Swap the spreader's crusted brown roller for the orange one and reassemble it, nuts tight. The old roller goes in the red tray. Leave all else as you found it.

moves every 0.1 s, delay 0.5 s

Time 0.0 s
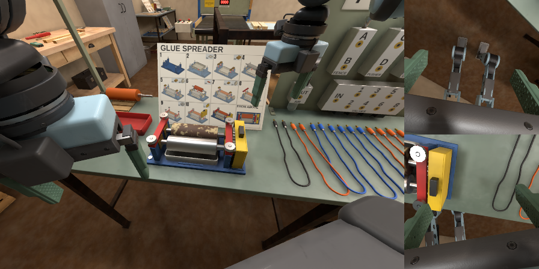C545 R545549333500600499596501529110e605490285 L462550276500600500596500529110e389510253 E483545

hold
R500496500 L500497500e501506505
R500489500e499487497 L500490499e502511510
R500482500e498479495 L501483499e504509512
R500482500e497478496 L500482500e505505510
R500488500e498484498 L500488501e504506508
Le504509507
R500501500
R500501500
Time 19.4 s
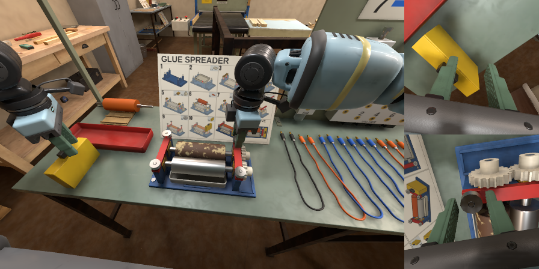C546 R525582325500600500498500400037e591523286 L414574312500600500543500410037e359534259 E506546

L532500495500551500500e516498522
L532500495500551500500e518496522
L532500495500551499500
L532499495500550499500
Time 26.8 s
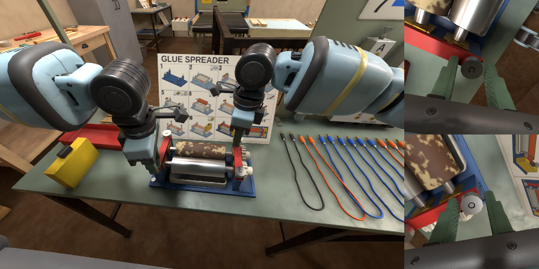C546 R525582325500600501544499590034e592531287 L468581303500600500502500400035e391528294 E506546

R500500500501556501500e500494499 L500500500499556500500e500504501
R500501500500556501500 L500500500499556500500
R500500500500556501500 L500500500500556500500
R500500500501555501500e499493499 L500500500500555500500e501504501
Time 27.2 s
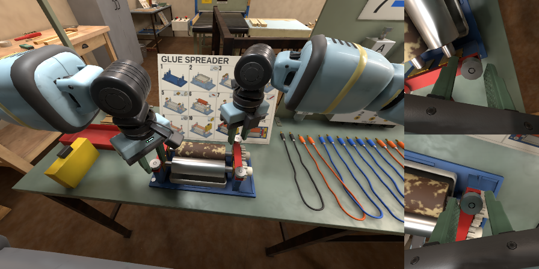C546 R525582325500600500596500527034e591529287 L468581303500600500427500432035e391530294 E506546

R500500500501555500500 L500500500500555500500
R500499499500556501500 L500500500500556499500
R500500500500552501500e499494499 L500501500500552500500e499503500
R500500500500532500500 L500500500500532500500
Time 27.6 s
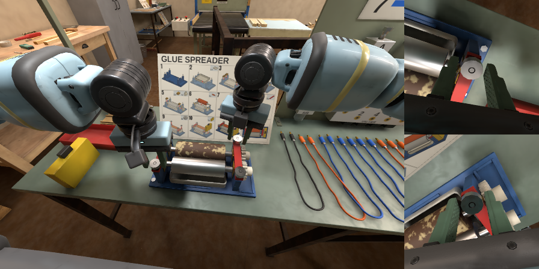C546 R525582325500600500584500446034e591526286 L468581303500600500400500509035e391532295 E506546

R500500500500512500500 L500500500500512500500
hold
R500500500500500500465 L500500500500500500465
hold
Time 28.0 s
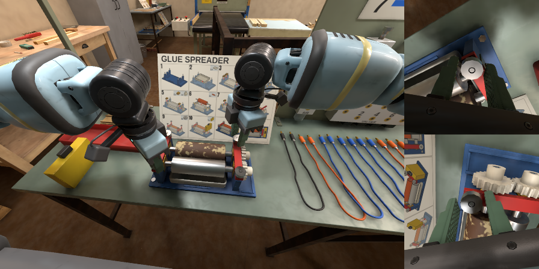C546 R525582325500600500518500402034e591524286 L468581303500600500439500580035e392535295 E506546

hold
hold
hold
hold
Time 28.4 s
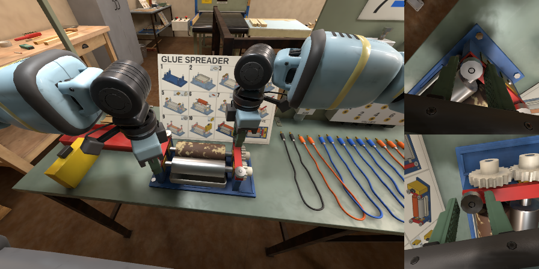C546 R525582325500600500498500400033e591523286 L468581303500600500456500590035e391535295 E506546

R500500500500496500500 L500500500500496500500
R500500500500477500500 L500500500500477500500
R500500500500456500500 L500500500500456500500
R500500500500446499500e501504501 L500500500500446500500e501494500
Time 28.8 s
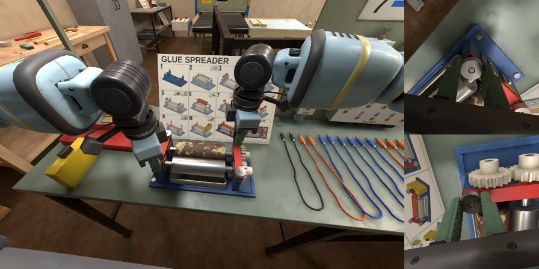C546 R525582325500600500498500400025e591523286 L468581303500600500456500590027e391535295 E506546

R500500501500444499500 L500500500500444500500
R500500501500444499500 L500500500500444500500
R500500501499444499500e500504501 L500500500500444500500e500493499
R500500501499444499500 L500500500500444500500
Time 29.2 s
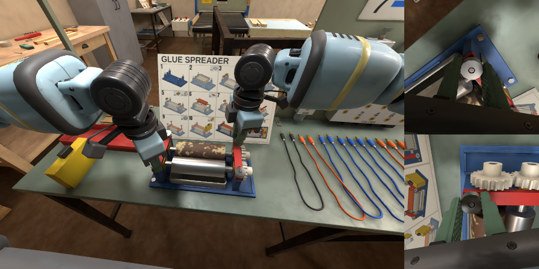C546 R525582325500600500522500402025e591524286 L468581303500600500436500577027e392535295 E506546

R500500501500445499500 L500500500500445500500
R500500501500445499500e499504501 L500500500500445500500e500494500
R500500501500444498500 L500500500500444501500
R500500501500444498500 L500500500500444501500
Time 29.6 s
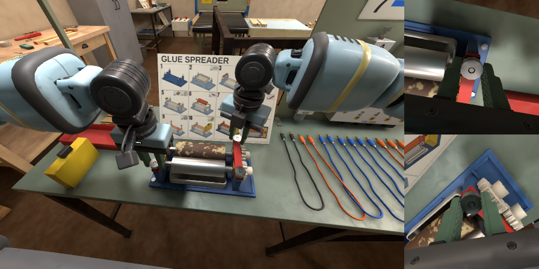C546 R525582325499600501587501451025e592526286 L468581303500600500400500504027e391533295 E506546

R500500501500444498500e498503501 L500500500500444501500e502493499
R499500501500444498500 L500500500500444500500
R499500500500444498500 L500500500500444500500
R499500500500445499500e499502501 L500500500500444500500e502492499
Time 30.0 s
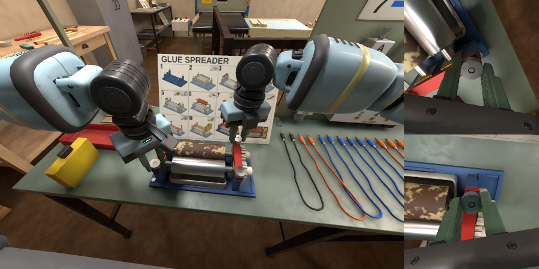C546 R525582325499600500595501531025e592529287 L468581303500600500430500429027e391531294 E506546

R499500500500444499500 L500500500500444500500
R499500500500444499500 L500500500500444501500
R499500500500444499500e499502501 L500500500500444501500e503493500
R499500500500444499500 L500500500500444500500
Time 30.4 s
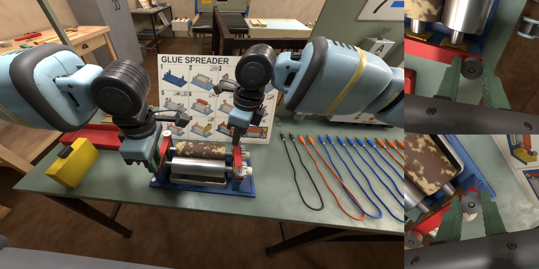C546 R525582325500600500540500592025e592531287 L468581303500600500506500400027e391529294 E506546

R499500500500444499500 L500500500501445500500e501491498
R499500500500444499500 L500500500501444501500
R499500500499444499500e498501501 L500500500500444501500
R499500500499444499500 L500500500500444500500
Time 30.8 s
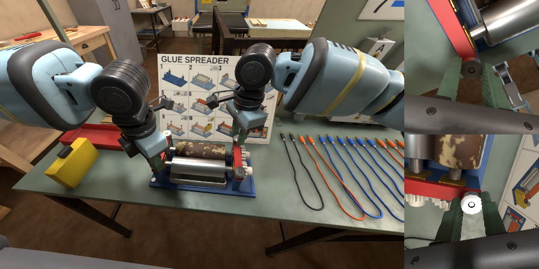C546 R525582325500600500459500591025e592532287 L468581303500600500578500438027e391526293 E506546

R499500500500444499500 L500500500500444500500e502491498
R499500500500444499500 L500500500500444501500
R500500500500448498510e498501501 L500500500500448501510
R500500500500467498500 L500500500500467500508
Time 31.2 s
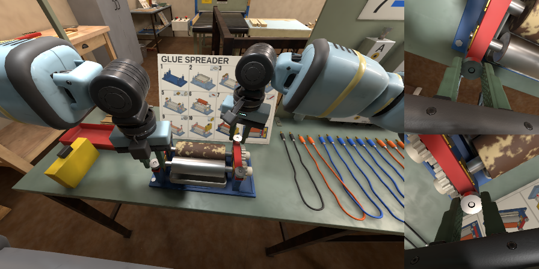C546 R525582325500600501405499531025e592534287 L468581303500600500599500516027e391522293 E506546

R499500500500488499500 L500500500500488500500
hold
R500500500500500500500
hold
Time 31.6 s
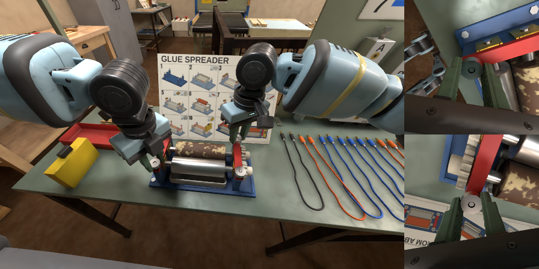C546 R525581325499600500413499451025e592535287 L468581303500600500555500584027e392519292 E506546

hold
R500500500500523500500 L500500500500524500500
R500500500500547501500e500496499 L500500500500547500500e499505501
R500500500501555501500 L500500500500555500500
R501499500501555500500 L500499500500555500500
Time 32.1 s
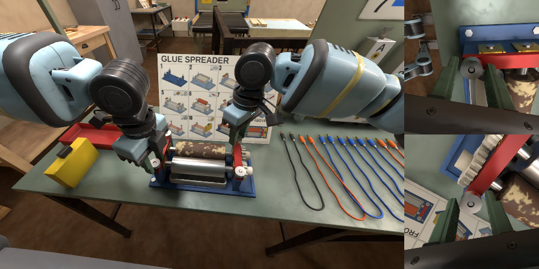C546 R525581325500600500425500434035e591535288 L468581303500600500537500593035e392518292 E506546

R501500500500556500500e500497500 L499500500500556500500e500508502
R500500500500556501500 L500500501500556500500
R500500500500556501500e500496499 L500501500500556500500e500506501
R500500500500556501500 L500501500500555500500
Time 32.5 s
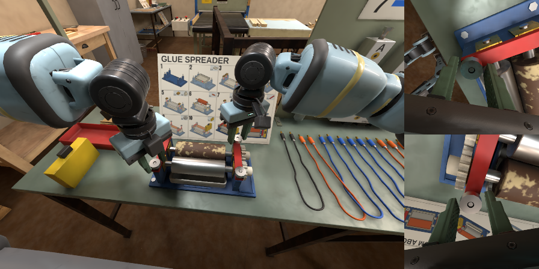C546 R525581325499600500404500473035e591534288 L468581303500600500574500568035e392520292 E506546

R500499500501556500500 L500500500500555500500
R500500500501555500500e500495500 L500500500500556500500e501505502
R500501500500555501500 L500500500500556501500
R500500500500556501500e501496499 L500500500500556500500
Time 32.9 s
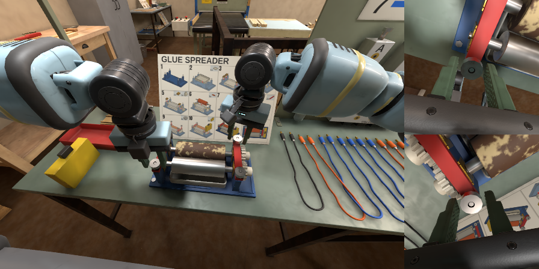C546 R525582325500600500415500553035e592533287 L468581303500600500600500491035e391523293 E506546

R500500500500556501500 L500500500499556500500e500505501
R500499500501556501500 L500500500500555500500
R500500500501556501500 L501500500500556500500
R500502500500556501500e499496500 L500501499500556500500e500504500
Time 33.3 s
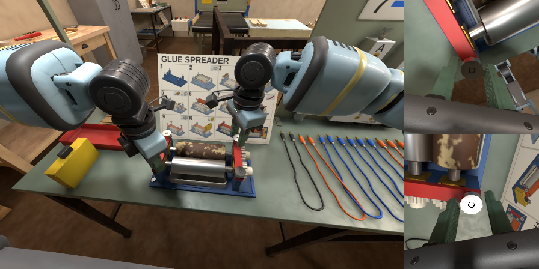C546 R525582325500600501483499599035e592532287 L468581303500600500560500420035e391526293 E506546

R500500500500555501500 L500499500500555500500
R500499500500556500500 L499500500500556500500
R500500500500556501500e499495500 L500500500500556500500
R500500500501556501500 L500500500500556500500
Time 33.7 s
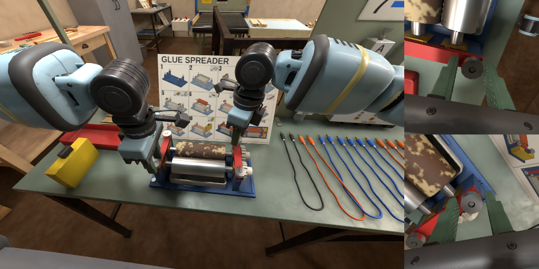C546 R525582326500600501562499578035e592530287 L468581303500600500481500402035e391528294 E506546

R500499500501556501500e501493498 L500500500500556500500
R500501500500556501500 L500501500500556500500
R500500500500556501500e499493499 L500500500500556500500e501504501
R500500500500555501500 L500500500500555500500
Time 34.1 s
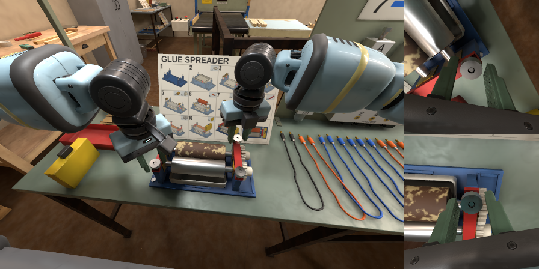C546 R525582325500600500600500506035e591529287 L468581303500600500414500449035e391531294 E506546

R500499500500556501500 L500499500500556500500e499502500
R500500500501552500500 L500500500499552500500
R500500500501532500500 L500501500499532500500
R500500500500511500500 L500501500500512500500
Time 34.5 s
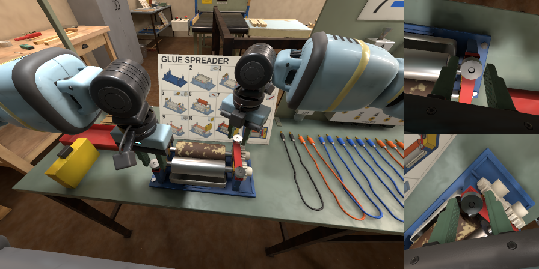C546 R525582325500600500572500430035e591526286 L468581303500600500404500529035e391534295 E506546

hold
R500500500500500500465 L500499500500500500465
L500500500500499500500
hold
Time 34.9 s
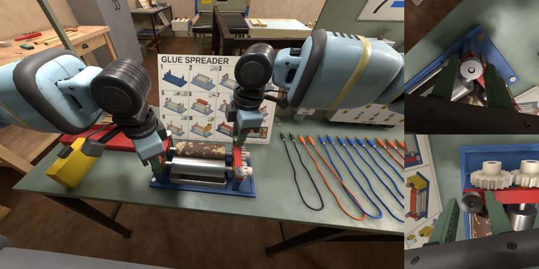C546 R525582325500600500503500400035e591524286 L468581303500600500452500588035e392535295 E506546

hold
R500500500500496500500 L500500500500496500500
R500500500500477500500e500500500 L500500500500477500500
R500500500500456500500 L500500500500456500500e499495499
